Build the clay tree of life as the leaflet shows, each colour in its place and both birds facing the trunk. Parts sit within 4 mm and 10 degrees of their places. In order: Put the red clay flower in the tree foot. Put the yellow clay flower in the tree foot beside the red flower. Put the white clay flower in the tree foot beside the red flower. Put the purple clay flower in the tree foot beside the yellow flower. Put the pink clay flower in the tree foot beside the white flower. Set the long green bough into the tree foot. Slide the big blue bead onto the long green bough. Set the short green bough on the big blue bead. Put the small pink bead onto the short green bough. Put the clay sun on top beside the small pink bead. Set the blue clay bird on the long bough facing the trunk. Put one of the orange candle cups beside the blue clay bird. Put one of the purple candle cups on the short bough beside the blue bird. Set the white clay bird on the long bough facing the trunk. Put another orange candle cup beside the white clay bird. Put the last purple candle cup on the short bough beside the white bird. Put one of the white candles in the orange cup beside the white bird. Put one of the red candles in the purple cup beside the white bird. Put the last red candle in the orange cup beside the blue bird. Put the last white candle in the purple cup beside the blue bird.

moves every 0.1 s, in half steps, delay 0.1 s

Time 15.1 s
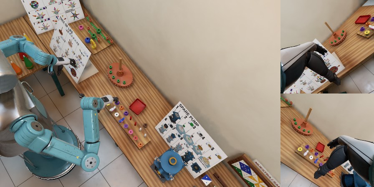C564 R478813380500600500579500561096t515488623i521606624m504606625e461796299 L410824446500600500421500439096t515512623i521394624m504394625e337801474

hold
L503488502
L508470506
L516448512
L522428517e542454520
L526414518e547422534
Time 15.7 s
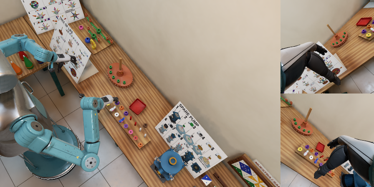C564 R478813380500600500579500561096t515488623i521606624m504606625e461796299 L413811449500600500421500439096t515512623i521394624m504394625e343796477

L527408521e541402539
L527406521e533394536
L527406521e525392527
L527408521e518392519
L527410521e509394515
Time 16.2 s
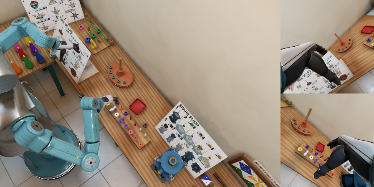C564 R478813380500600500579500561096t515488623i521606624m504606625e461796299 L420788454500600500421500439096t515512623i521394624m504394625e351768485

L522426517e501408508
L516446512e498434503
L508470506e496464502
hold
L502498501
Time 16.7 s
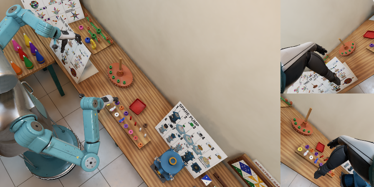C564 R478813380500600500579500561096t515488623i521606624m504606625e461796299 L424776456500600500421500439096t515512623i521394624m504394625e351753486

hold
hold
R500504500 L500504500
R500514500e499516502 L500514500e507526501
R500526500e501534506 L502526501e513548500
R502538501e502546507 L502538501e516560502
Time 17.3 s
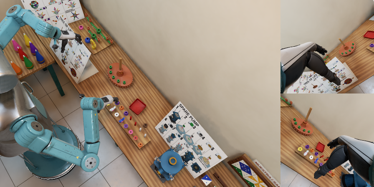C564 R478816380500600500579500561096t515488623i521606624m504606625e461800300 L424779457500600500421500439096t515512623i521394624m504394625e352758486

R502546501e501552506 L502546501e515564504
R500554500e499556502 L500556500e513570503
R500552500e500552503 L500554500e513566503
R500546500499500502500e503548502 L500546500499500502500e515558504
R500542500e505546504 L502542501e515552504
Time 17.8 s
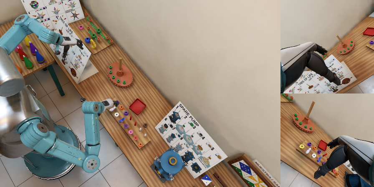C564 R478829380500600499579501561096t515488623i521606624m504606625e461814300 L424793457500600500421500439096t515512623i521394624m504394625e356775487

R500542500e505546504 L502542501e514552505
R500544500e505548504 L500544500e514554505
R500544500e505548504 L500542500e515554504
R500542500e505548504 L500542500e514552505
R500540500e505546504 L500542500e512546507
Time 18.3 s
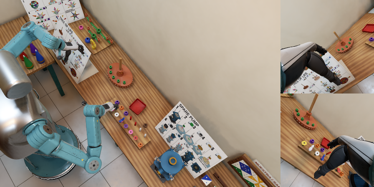C564 R478841380499600499579501561096t515488623i521606624m504606625e462827301 L424804457500600499421499439096t515512623i521394624m504394625e360790488

R500540500e505546504 L500540500e511540509
R500542500e506546502 L500540500e510536510
R500540500e508546503 L500540500e509534512
R500540500e506546505 L500540500e509532512
R500540500e505546504 L498540499e506530512
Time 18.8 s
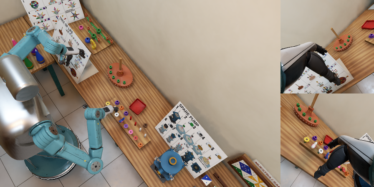C564 R478851380499600499579501561096t515488623i521606624m504606625e464839302 L424814457500600499421499439096t515512623i521394624m504394625e362800491

R500534500e508544506 L498534499e509528512
R498522499501500498500e513540510 L498522499e513522510
Re508526509 L498508499501500498500
hold
hold
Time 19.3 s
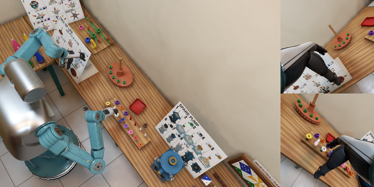C564 R478856380500600500579500561096t515488623i521606624m504606625e466847304 L424820457500600500421500439096t515512623i521394624m504394625e364804493

hold
hold
R518502493500498500500t500501500i500499500m500499500 L492486497e496480502
R538500487t500506501i500494501m500493500 L482466491e492458504
R560498478500496500500t500511501i500489501m500488500 L472448484e489436501
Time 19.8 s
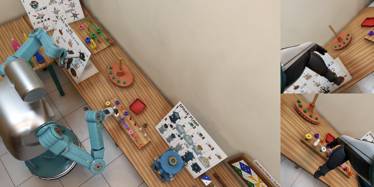C564 R481856379500600500578500562096t515489623i521604625m504606625e465846301 L422818456500600500421500439096t515512623i521394624m504394625e363800494

R577500469500494500500t500515501i500486501m500488500 L468440483e484428501
R586502461500492500500t500513500i500488500m500488500 L471446485e480434500
R586502455500492500500t500512500i500489500m500488500 L479462488e484452498
R584500451501492498500t500513500i500489500m500488500 L489482494e488472499
R581500444501494498500t500513500i500488500m500488500
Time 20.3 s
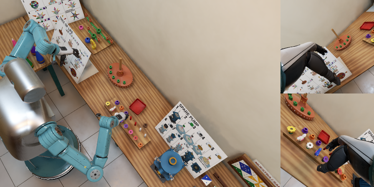C564 R502856370499600500574501567063t515508624i521585626m504586625e464838289 L416805452501600500421501439096t515512623i521394624m504394625e359785493

R578500439500494500500t500503500i500499500m500499500
R573502438500492500500t501512498i500493499m500496499 L500500500
R567506436498492499500t500501500i500496500m500496500
R558512441498494499500t500502500
R538522461t499500500m500499500
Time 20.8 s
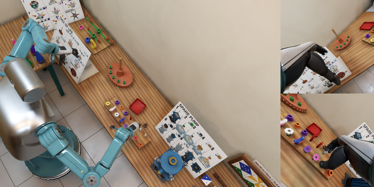C564 R523858352499600500569501572041t515520624i521574625m504576625e463831282 L415805452500600500421500439096t515512623i521394624m504394625e359785493

R518528484t501514498i500491498m500497499
R504520495t500499500i500500499m500499500
Ri500502500
R500502500t499493501
hold
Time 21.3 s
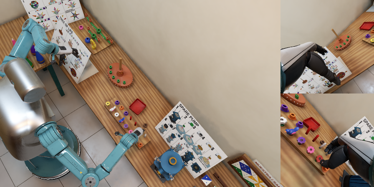C564 R525861350500600499569501572039t515520624i521574625m504575625e462832282 L415805452500600500421500439096t515512623i521394624m504394625e359785493

hold
hold
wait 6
R500518500
R500538500503498500500
R500546500
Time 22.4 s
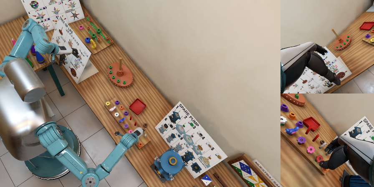C564 R525866350500600500569500573040t515520624i521574625m504575625e461834282 L415805452500600500421500439096t515512623i521394624m504394625e359785493

R500540500
R499524502
R500510500
hold
R500500500t500503500i500498500m500497500
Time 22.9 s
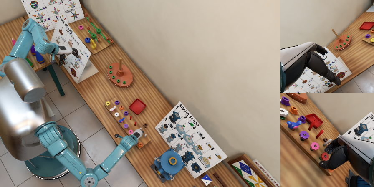C564 R525871350500600501568500573040t515520624i521574625m504575625e459837282 L415805452500600500421500439096t515512623i521394624m504394625e359785493

Rt500506500i500496500m500495500
Ri500496500m500495500
Rt500504500i500496500m500495500
Rt500504500i500496500m500495500
Ri500496500m500495500
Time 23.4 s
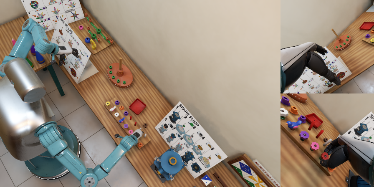C564 R525871350500600501568500573028t515525624i521569625m504569625e459837282 L415805452500600500421500439096t515512623i521394624m504394625e359785493

Rt500504500i500496500m500495500
Rt500499500i500501500m500495500
Rt500504499i500498499m500500499
Rt500506498i500497499m500500499
Rt500506499
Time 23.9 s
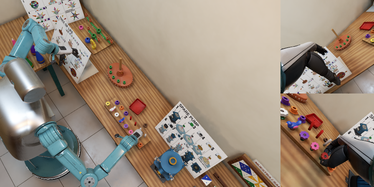C564 R525871350500600501568500573024t515527624i521567625m504565625e459837282 L415805452500600500421500439096t515512623i521394624m504394625e359785493

Ri500498500
Rm500498500
hold
Rt500504499i500497499
R500496500e500506503
R500478500
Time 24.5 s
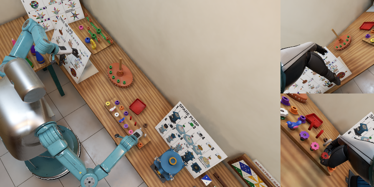C564 R525871350500600501568500573024t515527624i521567625m504565626e459837282 L415805452500600500421500439096t515512623i521394624m504394625e359785493

R500454503m500498499
R496426512500498500500
R488414529500494500500
R480430558500488500500
R471456584500484500500
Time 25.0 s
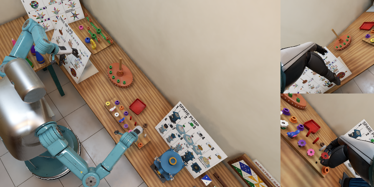C564 R524855355500600501566499575024t515527624i521567625m504565625e466832286 L415805452500600500421500439096t515512623i521394624m504394625e359785493

R465478597500482500500t501505499
R463492603500480500500
R463498606500478500500i499497500
R463500603500478500500
R463500603502480501500
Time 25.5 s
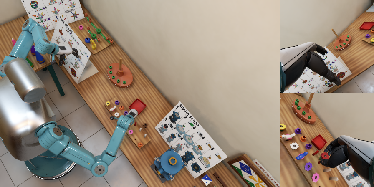C564 R513851384500600500550500587024t516527624i521567625m504565625e474836305 L415805452500600500421500439096t515512623i521394624m504394625e359785493

R463500603502480501500
R463500603500478500500
R463500603501478498500
R463498603503480500500
R463498603502480501500
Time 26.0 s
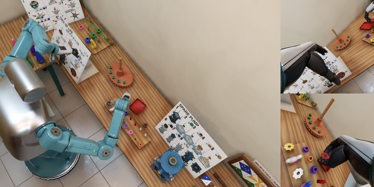C564 R503851411500600500532500595024t516527624i521567626m504565625e477837329 L415805452500600500421500439096t515512623i521394624m504394625e359785493

R463498603500480500500
R463500603501480498500
R463500603501480498500
R463498603501480498500t499505499
R463498603501480498500
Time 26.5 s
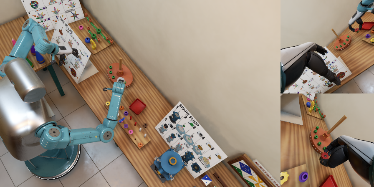C564 R494851436500600500515500599024t516527624i521567626m504565625e474833353 L415805452500600500421500439096t515512623i521394624m504394625e359785493

R463500603502480501500
R464502599502480501500
R467506591501482498500
R477520563501488498500
R490530533503494500500
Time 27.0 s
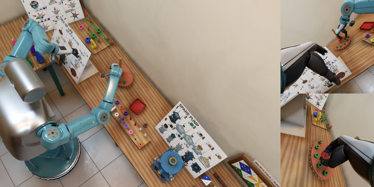C564 R483852463500600499497501600024t515527624i521567626m504565625e466824374 L415805452500600500421500439096t515512623i521394624m504394625e359785493

R500524510
hold
R500500500
hold
hold
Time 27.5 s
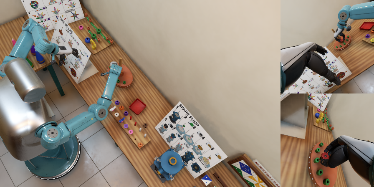C564 R483856465500600500496500600024t515527624i521567626m504565625e465825375 L415805452500600500421500439096t515512623i521394624m504394625e359785493

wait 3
R501504498502500504500
R500508497502500507500
R500510497502500507500
R501510498
hold
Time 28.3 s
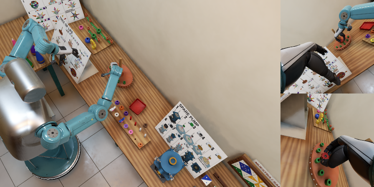C564 R483857464496600502496498600024t515527624i521567626m504565625e465826374 L415805452500600500421500439096t515512623i521394624m504394625e359785493

R500502500
hold
hold
R500504500502500501500
R499508502
R500510500
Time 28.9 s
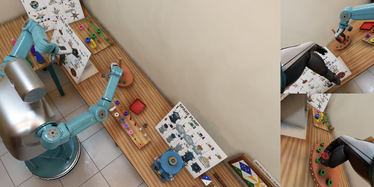C564 R483859464495600503496497600024t515527624i521567626m504565625e464827374 L415805452500600500421500439096t515512623i521394624m504394625e359785493

R500508500
R500506500
hold
hold
hold
R500506500
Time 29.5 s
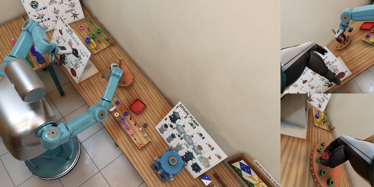C564 R483860464495600503496497600024t515527624i521567626m504565625e464828374 L415805452500600500421500439096t515512623i521394624m504394625e359785493

R500514500
R500516500
R500510500t501504499i500497499
R500504500t500501500i500499500m500499500
R500502500t500499500i500501500m500501500
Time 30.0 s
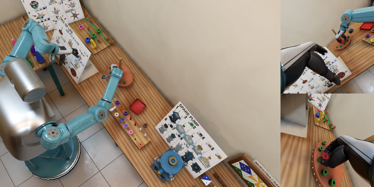C564 R483862464495600503496497600025t515526624i521567626m504565625e464829374 L415805452500600500421500439096t515512623i521394624m504394625e359785493

Rt500499500i500502500m500502500
Rt500498500i500502500m500503500
Rt500497500i500503500m500503500
Rt500497500i500503500m500504500
hold
hold
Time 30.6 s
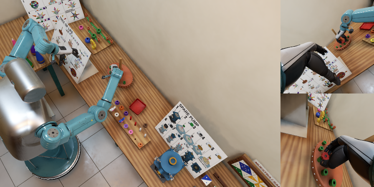C564 R483863464495600503496497600034t514523624i521571626m504571625e464829374 L415805452500600500421500439096t515512623i521394624m504394625e359785493

hold
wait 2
R500478500
R499460494t501498500i500502500m500502500
R495458471500506500500t501497500i500503500m500503500
R491470443498512499500m500503500
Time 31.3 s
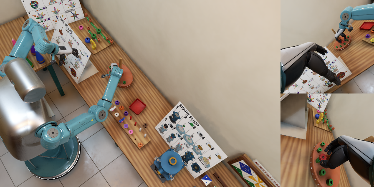C564 R483856462495600503498497600037t515521624i521573626m504573625e466828371 L415805452500600500421500439096t515512623i521394624m504394625e359785493

R489488416498518499500t500498500
R486500401498522499500
R484506394497522498500
R484506394496522499500
R485508395496524499500
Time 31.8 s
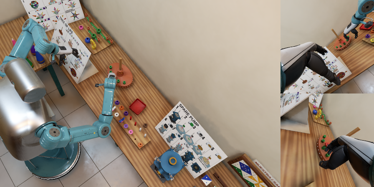C564 R479855434499600502519498598040t515520624i521574626m504574625e471841349 L415805452500600500421500439096t515512623i521394624m504394625e359785493

R485508395496524499500
R486510398496522499500
R487514406496520499500
R491526437497514500500
R496532469
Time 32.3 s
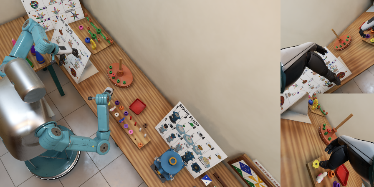C564 R476860411500600500536500593040t515520624i521574626m504574625e470848327 L415805452500600500421500439096t515512623i521394624m504394625e359785493

R499524489
hold
hold
hold
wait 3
R500518500
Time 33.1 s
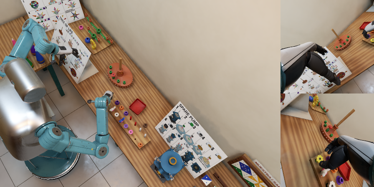C564 R476862411500600500535500594040t515520624i521574626m504574625e469849325 L415805452500600500421500439096t515512623i521394624m504394625e359785493

R499538502
R500546500
R500540500
R500524500
hold
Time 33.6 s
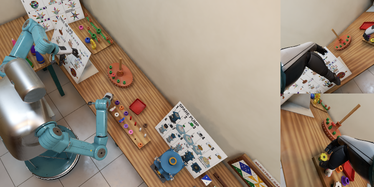C564 R476871411500600500535500594040t515520624i521574626m504574625e466852322 L415805452500600500421500439096t515512623i521394624m504394625e359785493

hold
Rt500503500i500496500m500497500
Rt500505500i500494500m500495500
Rt500505500m500495500
Rt500504500i500494500m500495500
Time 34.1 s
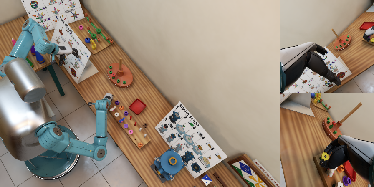C564 R476871411500600500535500594031t515524624i521569626m504570625e466852322 L415805452500600500421500439096t515512623i521394624m504394625e359785493

Rt500504500i500494500m500495500
Rt500504500i500494500m500495500
Rt500499500i500499500m500495500
Rm500494500
R500502500t500505499i500496499m500499499
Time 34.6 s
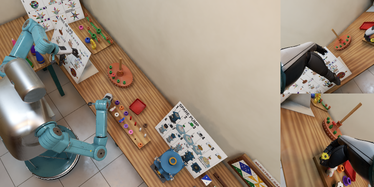C564 R476871411500600500535500594026t515524625i521565626m504564626e466852322 L415805452500600500421500439096t515512623i521394624m504394625e359785493

Rt500508499i500494499
Rt500507499i500495499
Ri500497499
hold
hold
R500480500
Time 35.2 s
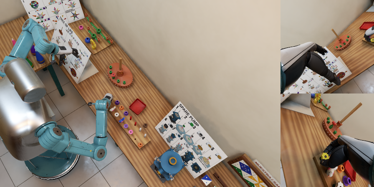C564 R476871411500600500535500594024t515526625i521564626m504565625e466852322 L415805452500600500421500439096t515512623i521394624m504394625e359785493

R500460500
R501446511
R501444528
R501452557t501506499i500496499
R502466582
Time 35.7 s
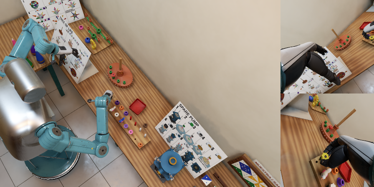C564 R476859417500600500535500594024t515526625i521564626m504565625e470848332 L415805452500600500421500439096t515512623i521394624m504394625e359785493

R504474596i500495499
R503474601
R503474601
R501474600
R501476600
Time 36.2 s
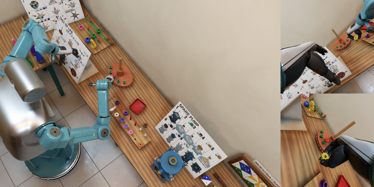C564 R476853441499600499535501594024t515526625i522564626m504565625e469839358 L415805452500600500421500439096t515512623i521394624m504394625e359785493

R503476601
R503476601
R502482598501498498500e475432574
R503506588e479436557
R504530574e477450543
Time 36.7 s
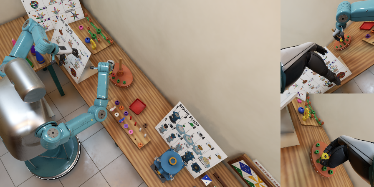C564 R477848469500600498534502594024t515526625i522564626m504565625e462822379 L415805452500600500421500439096t515512623i521394624m504394625e359785493

R503542545e486476522
R502538517t502506499e499496502
R503524502
R503510500503500500500
R500502500
